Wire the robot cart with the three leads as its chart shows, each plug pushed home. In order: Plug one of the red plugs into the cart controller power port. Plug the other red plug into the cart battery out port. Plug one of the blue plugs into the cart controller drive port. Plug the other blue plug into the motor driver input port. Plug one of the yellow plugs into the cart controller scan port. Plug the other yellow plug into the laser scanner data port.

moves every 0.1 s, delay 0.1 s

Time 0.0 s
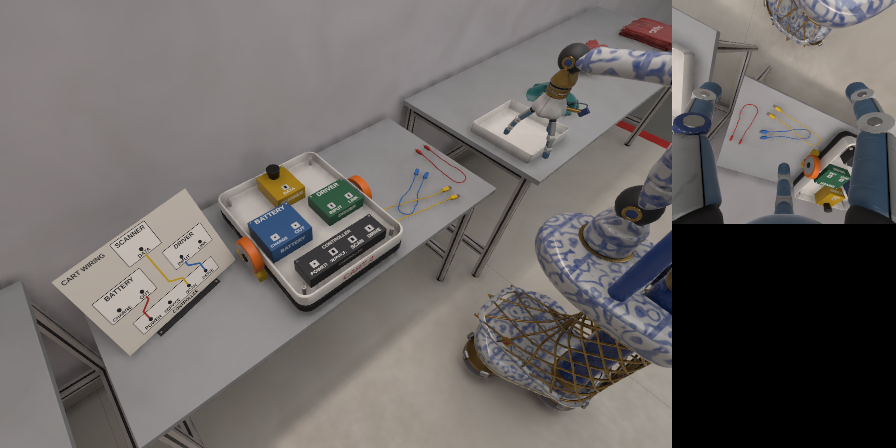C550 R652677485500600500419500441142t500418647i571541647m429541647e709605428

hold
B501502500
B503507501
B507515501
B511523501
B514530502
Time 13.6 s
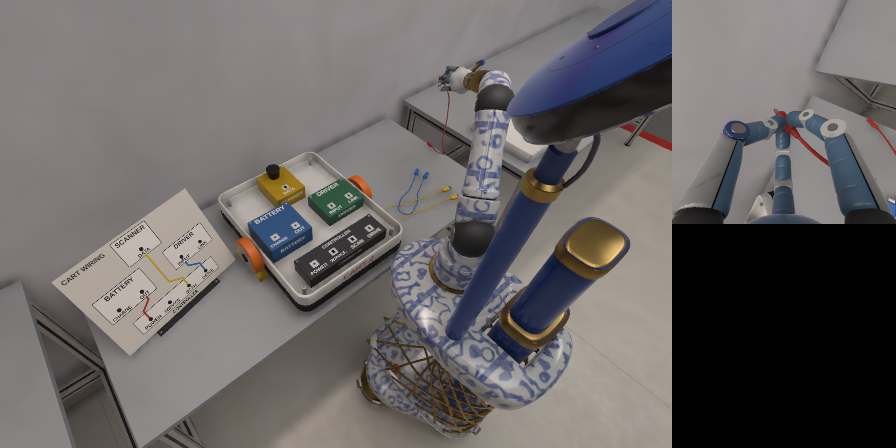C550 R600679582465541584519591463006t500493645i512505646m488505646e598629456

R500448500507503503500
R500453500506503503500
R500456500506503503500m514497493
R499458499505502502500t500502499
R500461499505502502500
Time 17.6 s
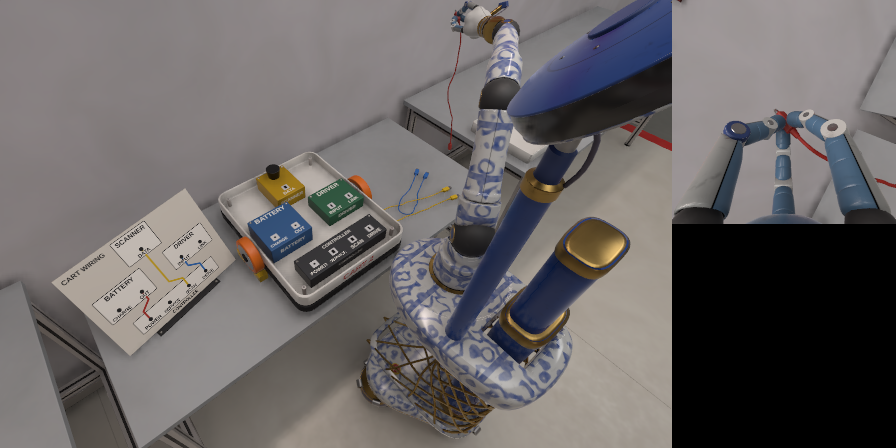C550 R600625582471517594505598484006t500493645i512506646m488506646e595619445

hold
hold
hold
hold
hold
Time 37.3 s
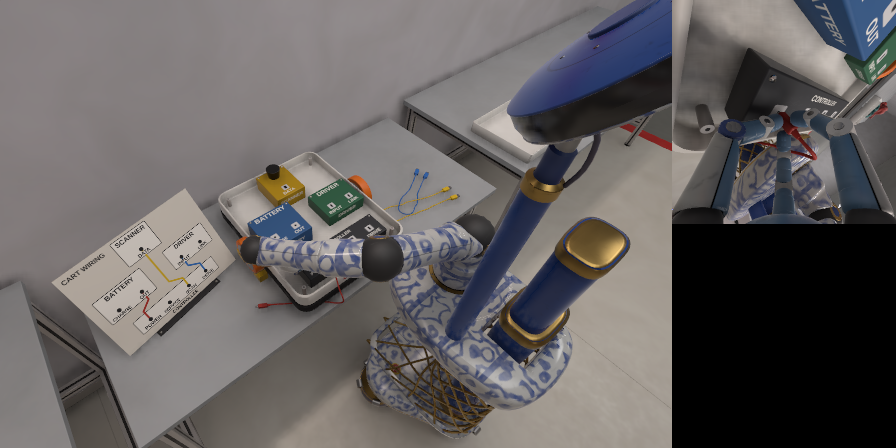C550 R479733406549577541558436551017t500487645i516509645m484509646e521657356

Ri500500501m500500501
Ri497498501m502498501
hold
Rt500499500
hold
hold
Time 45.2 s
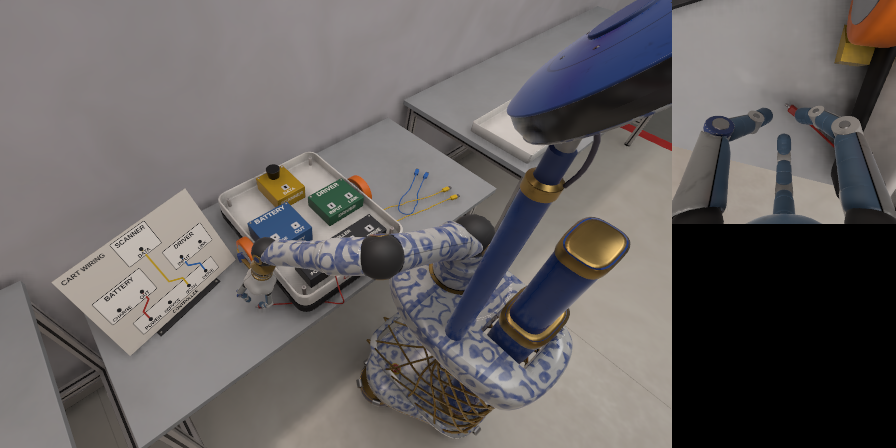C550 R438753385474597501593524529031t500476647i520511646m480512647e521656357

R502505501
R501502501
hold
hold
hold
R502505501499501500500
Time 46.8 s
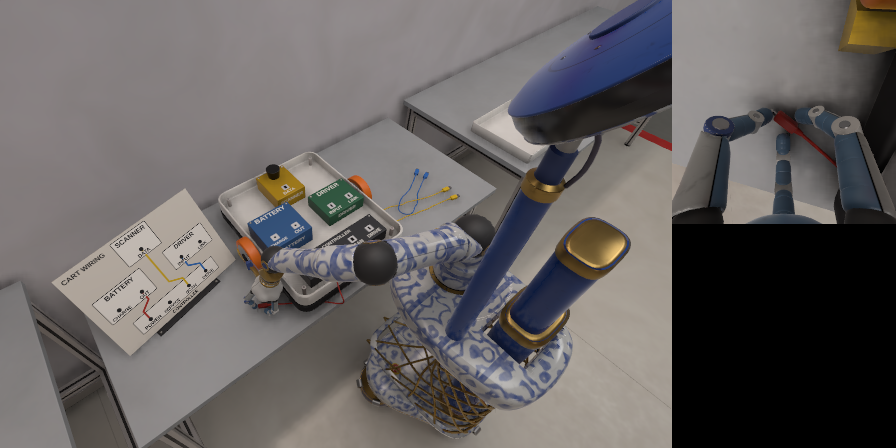C550 R441765386473596497593527526030t500476647i520511646m481510646e518662357

Rm498503502
hold
Rm498504502
Ri500501501m497504502
R500501501
Rm497505503
R501502500
R501504500t500503500i497499500m500502502
Rt500505500i495497500m504499501
Rt500505500
Rt500505500i495497500m504499501
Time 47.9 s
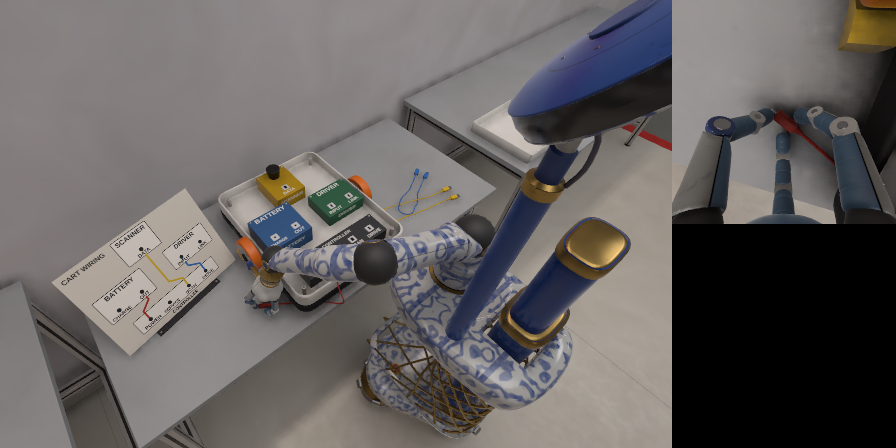C550 R441765386473596497593527526026t500479647i518510647m482509646e519661357

Rt500499500i495498500m504499501
Ri495498500m504499501
Ri500501500m504499501
Rt500503499i497499499m502501499
Rt500508498i493497497m506499497
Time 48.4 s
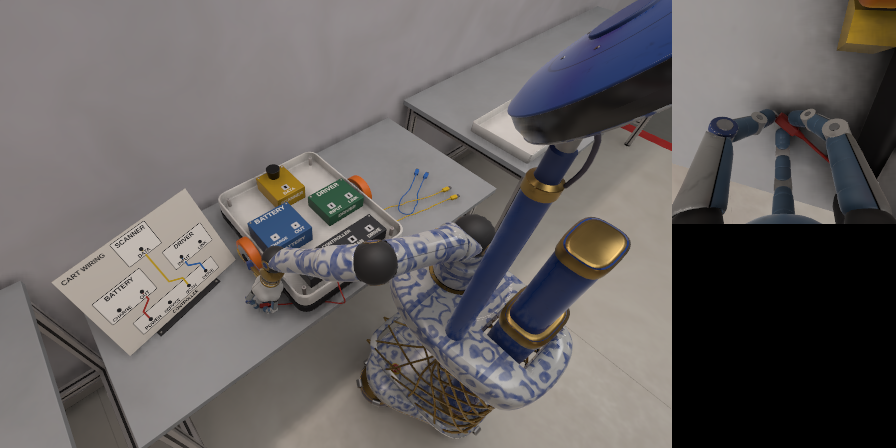C550 R441766386473596497593527526017t500480647i514507647m487505647e519662357

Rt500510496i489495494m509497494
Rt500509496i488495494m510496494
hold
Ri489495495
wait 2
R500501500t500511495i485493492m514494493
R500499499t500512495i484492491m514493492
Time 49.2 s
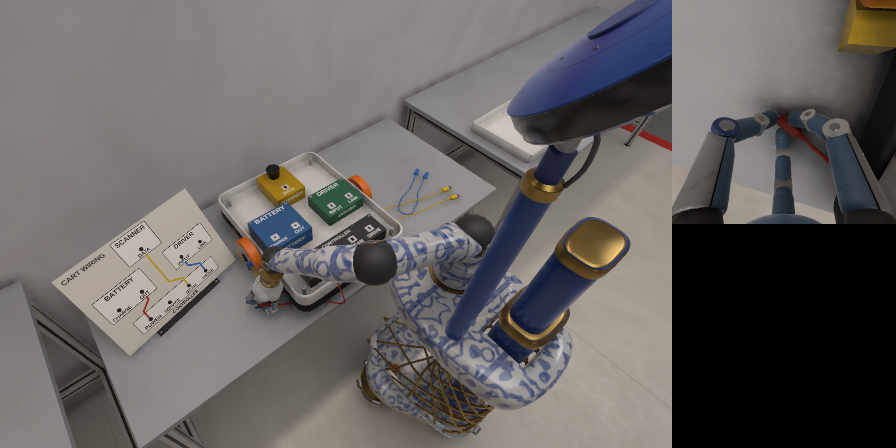C550 R441766386473596497593527526013t500483646i513506646m488505645e518662357

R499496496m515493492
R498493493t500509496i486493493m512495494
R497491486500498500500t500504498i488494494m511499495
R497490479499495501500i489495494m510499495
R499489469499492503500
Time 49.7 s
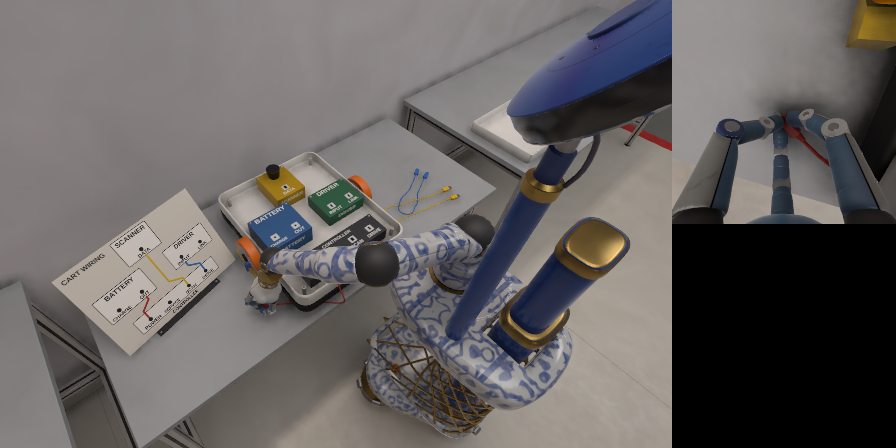C550 R440763383473596497593527527007t500491643i512504646m488502645e520661355

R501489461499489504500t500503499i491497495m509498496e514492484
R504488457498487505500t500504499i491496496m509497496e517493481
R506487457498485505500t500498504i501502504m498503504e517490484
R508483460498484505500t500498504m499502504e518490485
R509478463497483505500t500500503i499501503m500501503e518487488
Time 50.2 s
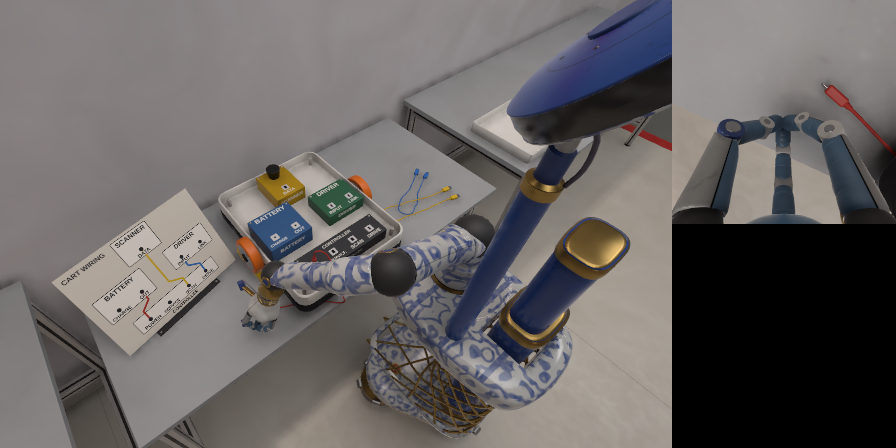C550 R441757362468594488583534545000t500491644i507503644m493503644e527657348

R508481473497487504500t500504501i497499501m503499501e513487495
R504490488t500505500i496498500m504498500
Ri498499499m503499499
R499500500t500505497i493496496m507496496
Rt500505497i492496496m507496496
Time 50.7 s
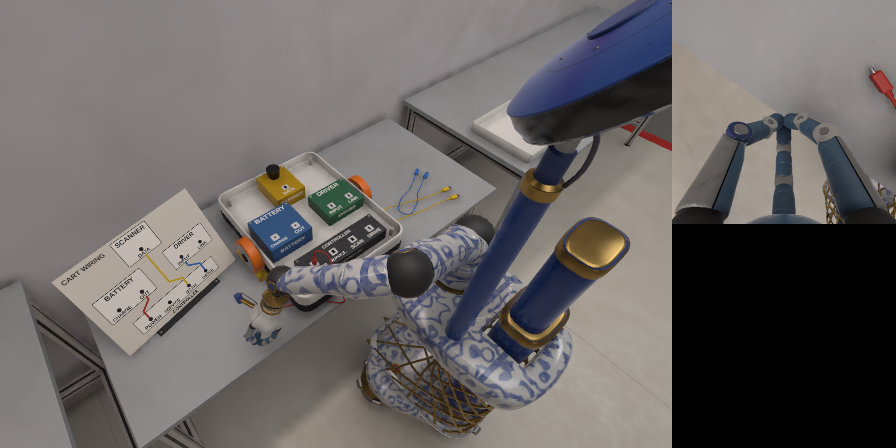C550 R444750351465592480572540557000t500492648i507504648m493504648e533652344

hold
R500500501t500504498i494497497m505497497
R499500505500502500500t500497499i501501498m499501498
R498501510500504500500t500488500i511506499m490506499
R496503517499506499500t500484500i515508500m486508500
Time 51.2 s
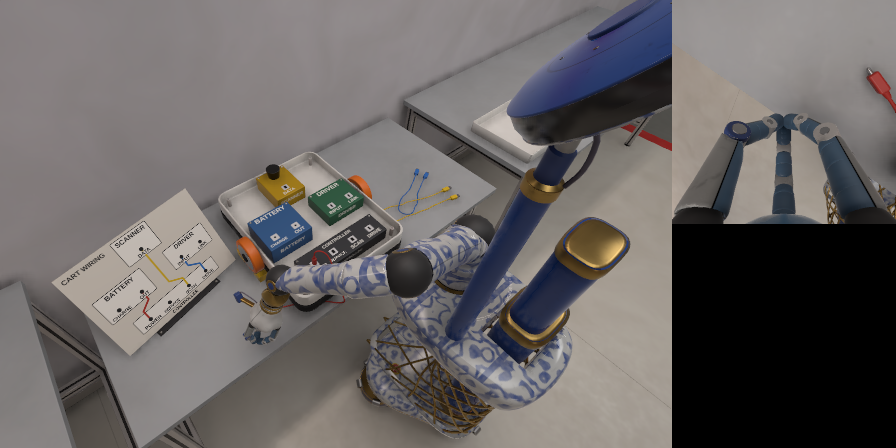C550 R444750352465592480573540556001t500491646i507504647m493504646e533652345

R495504523499509499500i513508500
R494504529499512499500i508505500
R493505532499512498500
R493506534498512498500
R494506532499511499500m499501500
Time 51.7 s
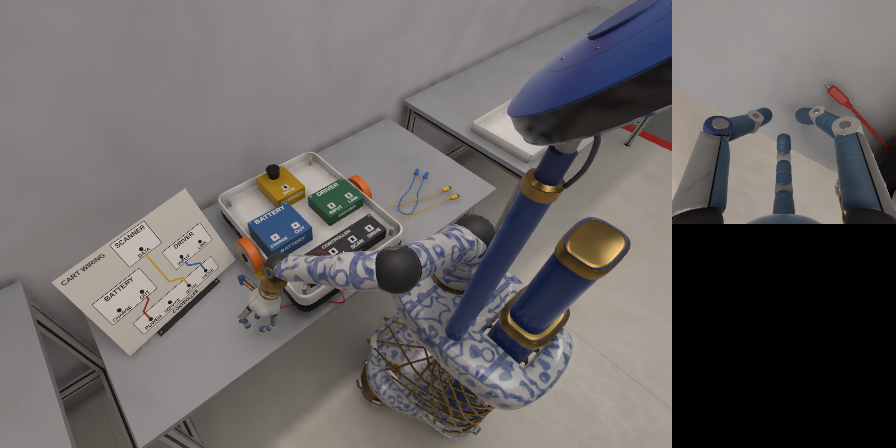C550 R440753366465592485583539540032t500476647i521512646m479512647e528654348

R497507528499509499500
R500508523500507499500
R502508517500504500500
R503507511
R503505508
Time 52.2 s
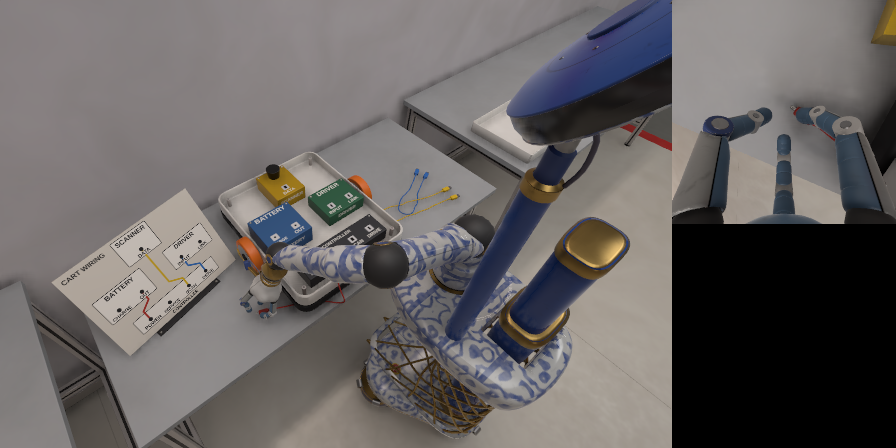C550 R439757379464592488588538529033t500476647i521512646m479512647e523657353

R502503505
hold
R501501500
hold
hold
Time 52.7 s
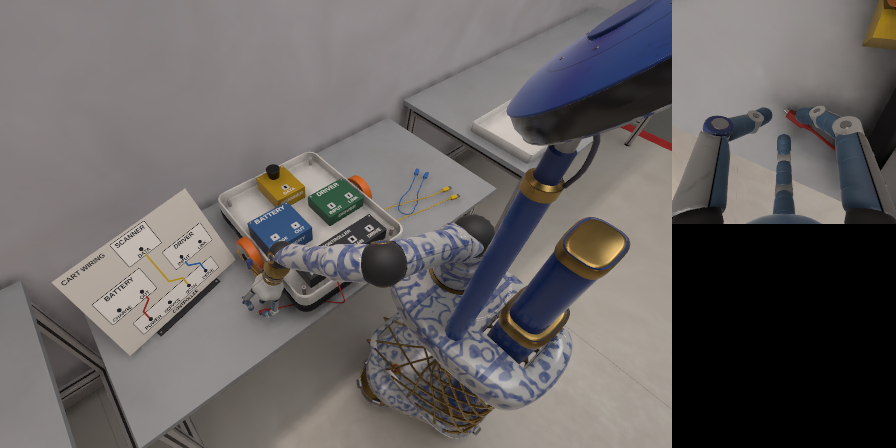C550 R440758381464592488588538529033t500476647i521512646m479512647e522658354

hold
R501506500
R502512501500501500500
R502515501
R502515501
R501511500
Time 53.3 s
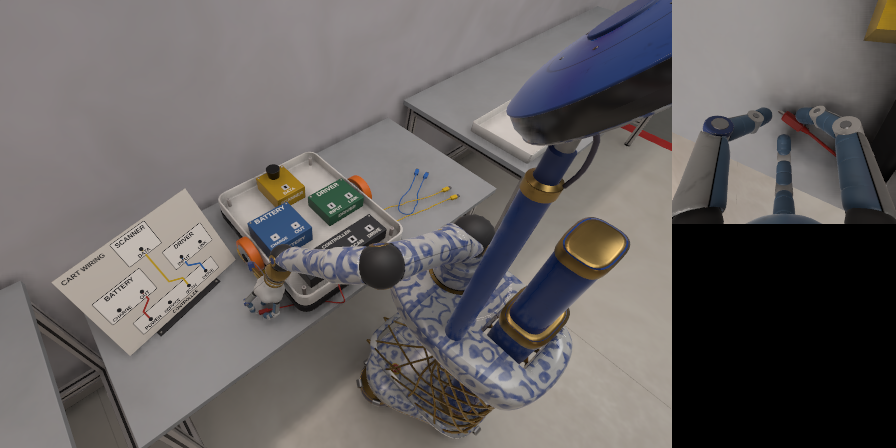C550 R441763381464593488588538528033t500476647i521512646m479512647e521660353

R500507500
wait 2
Ri501501501
Rm499503501
Ri501502502
hold
R500503500m499504501
R501502500
R502501500i502503502
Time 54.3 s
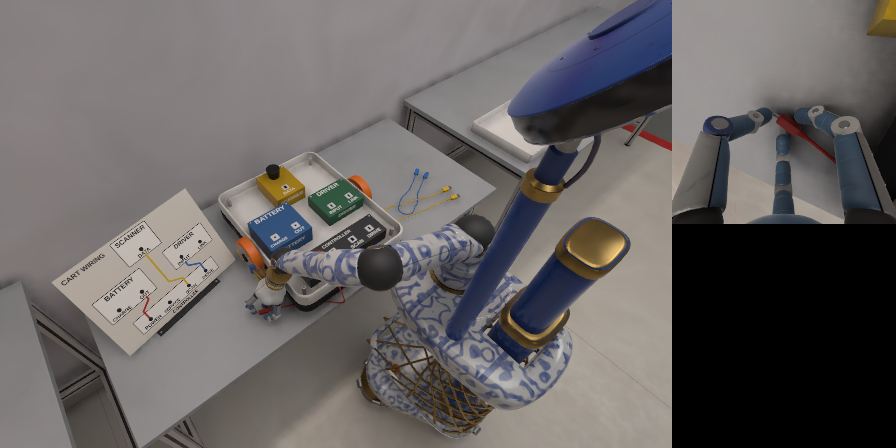C550 R441765381464592489588538528031t500476647i520511646m479511646e521661353

Ri503504502m499504502
R501503500m498504502
Ri503505501
Rt500506500i495499500m503499501
Rm504498501
Rt500506500m504498500
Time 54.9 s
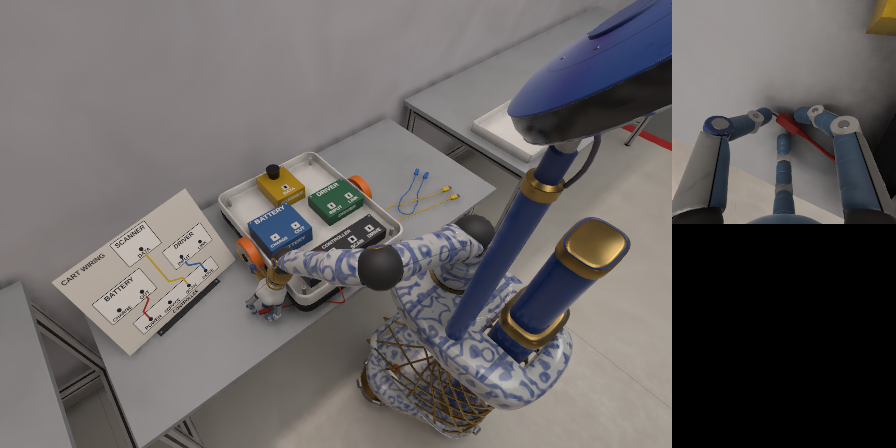C550 R442765381464592488588538528030t500477647i521510647m480511646e521661353

Rt500506500i495499500m505498500
Rt500505500i496499500m504499500
Rt500500499i496499501m504499501
R500502500t500499499i500501500m504499500
Rm504498500
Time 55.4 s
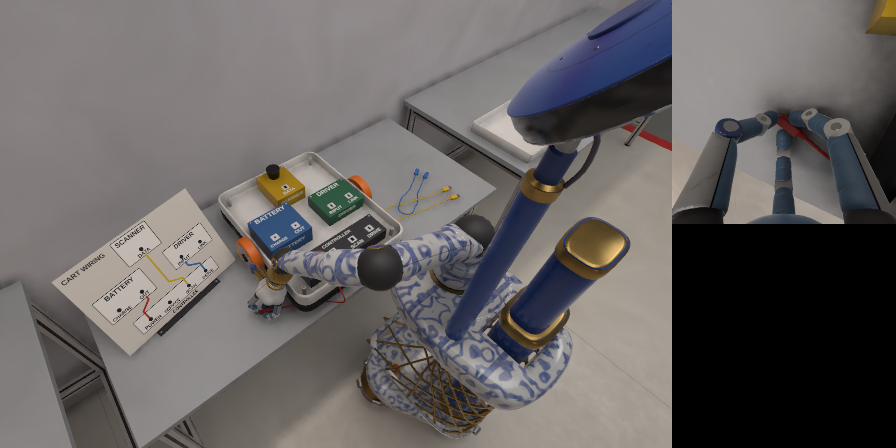C550 R442765381464592489588538528015t500484647i514507646m486507646e521661353

Rt500505499i496499498m503499498
Rt500509497i491496496m506497496
Rt500511496i487494494m510496494
hold
Ri489495495
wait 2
R500501500
R500500499
R498499495500499499500
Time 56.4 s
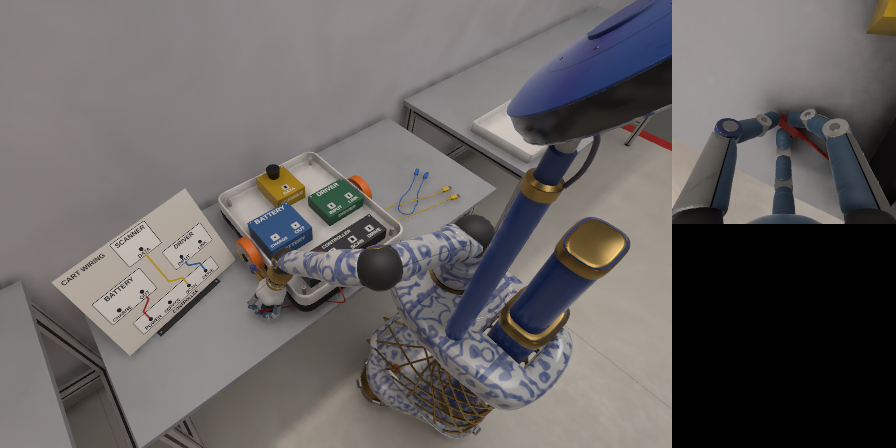C550 R441766381463592488588538528012t500486646i513507646m488506646e521661353

R495498491500498499500
R492499488500497500500
R491500487500496500500m510496495
R490500485500496500500t500503499
R490500485500496500500
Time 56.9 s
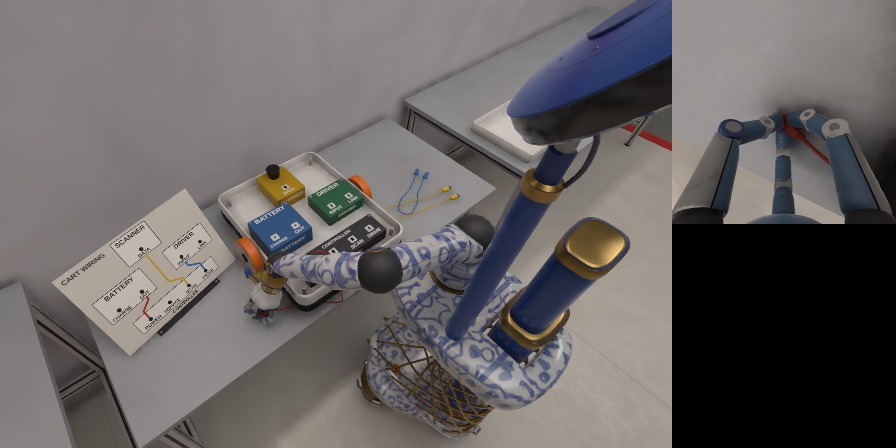C550 R438765376465593487587538532008t500491644i512506646m488505646e521663353

R490500485499495500500
R490500485499495500500
R490500485500496500500
R491500486500496500500
R493500489
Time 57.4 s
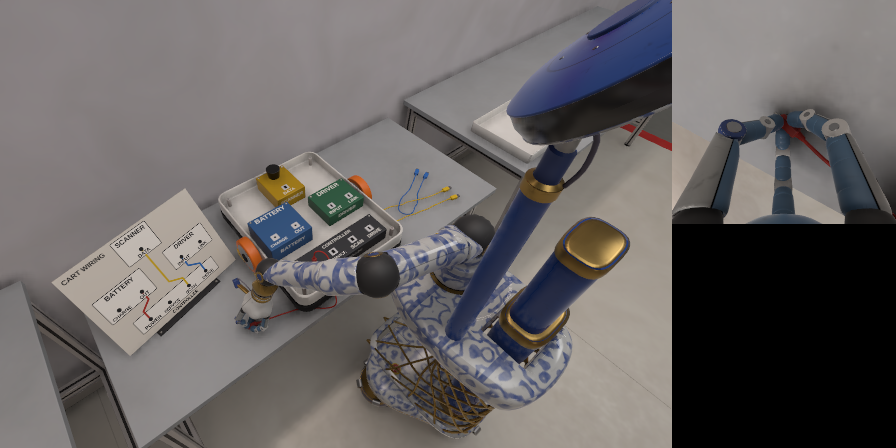C550 R433765368466593484584537539008t500491644i512506646m488505646e520667352

R495500493500498501500t500503498
R498501497
Ri492497496m508497496
R500501500t500501500i497499499m503499499
Rt500499500i501500500m499500500
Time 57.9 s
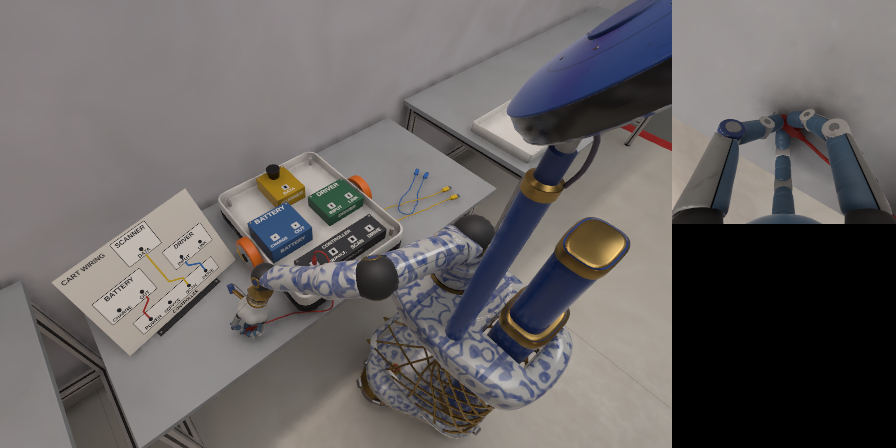C550 R431765365466593483583538542008t500491644i512506646m488505646e519668352

Ri501501500m499501500
Rt500497501i501501500m498501500
Rt500497501i502501500m498501500
Rt500491502i505503500m495503500
Rt500487502i506504500m495504500
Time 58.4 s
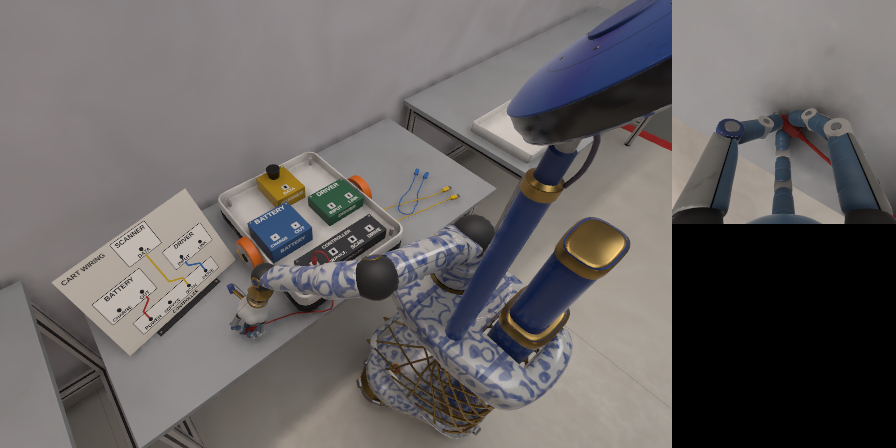C550 R431765365466592483583538541012t500489644i514507646m486506646e519668352

Rt500486502
Rt500493502m498503501
Rt500499501i502503501m498503501
hold
Rm498503501
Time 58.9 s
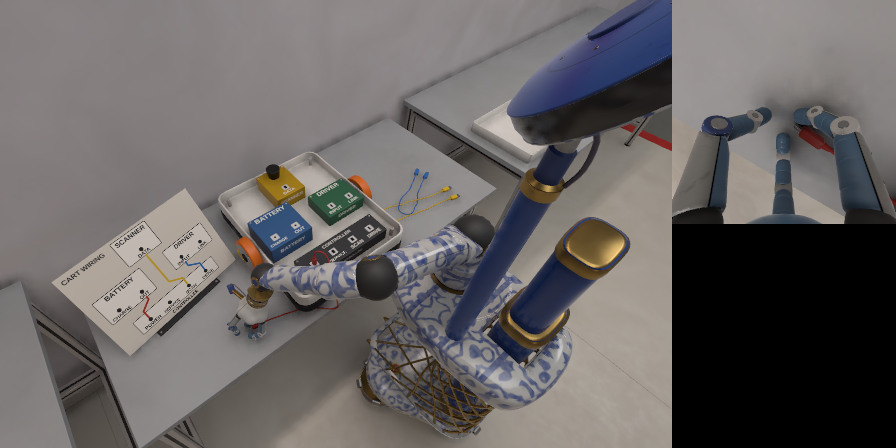C550 R431765365466592483583538542029t500475647i519510646m481510646e519668352

hold
Ri502503501m498503501
Rt500498500i504504501m496504501
R501497501m495505501
R503493502i504504501
R506490504499501501500i502501501m498502501
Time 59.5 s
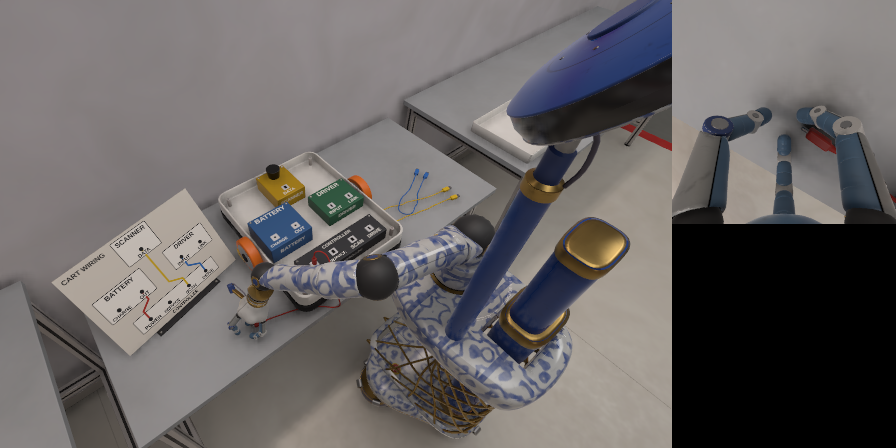C550 R431764365466593483583538541035t500475647i522514647m478514647e520668352

R510489507498502504500i500499500m501499500
R515492510496504508500i499498500m502498500
R519498513495505511500e511483495
R517503513496505510500
R513507510497504507500
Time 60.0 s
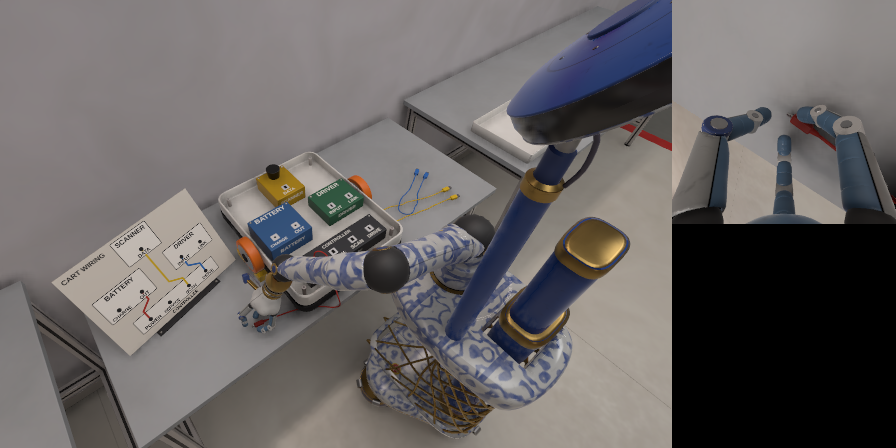C550 R438761370454586480579550534035t500475647i522513647m478513647e524659351

R507510506
R503511503500501501500
R501508501
R501505500
Ri500502500
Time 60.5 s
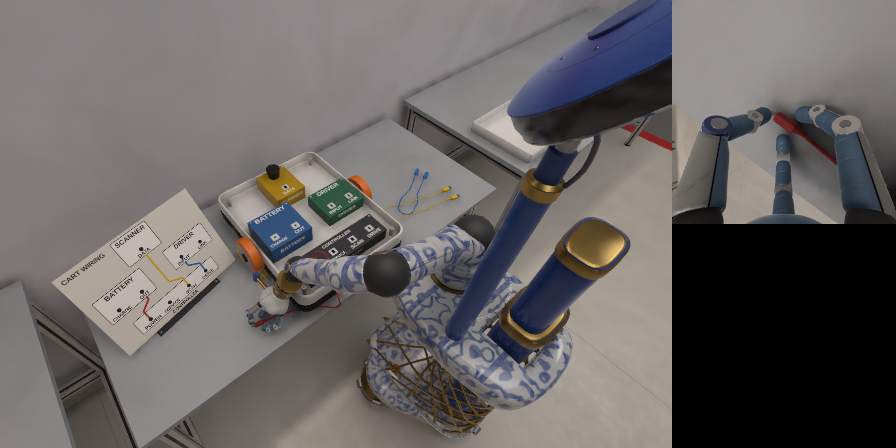C550 R441765372449584480578555530033t500475647i522510646m479511646e524660350

hold
Ri500504501m499504501
hold
Ri499505501m499505501
Ri499506501
Rm499506501
R500501500i500506501m499506501
R501501500i500507501m499507501
R501502501
R501504500m498506502
Ri501506502m498506502
